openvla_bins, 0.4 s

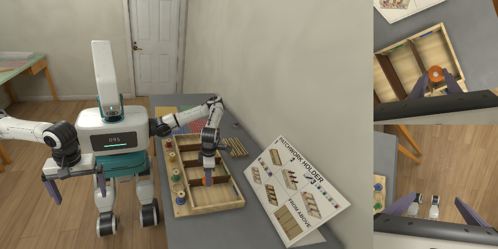R -357 245 649, -7 84 53, -96 8 -26, 128. L 101 262 909, 4 85 53, -4 53 -85, 49. Base. Camera 803, 7 -84 -53

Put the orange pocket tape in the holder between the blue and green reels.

128 128 128 128 128 128 255 63 120 135 130 102 112 85 128 128 128
